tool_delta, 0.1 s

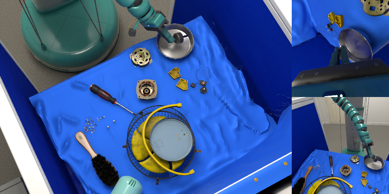R 128 1545 660, 66 60 -44, -46 80 39, 7. Camera 1638, 2 96 27, 100 -2 0

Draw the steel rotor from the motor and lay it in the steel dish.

R499507504500500500493
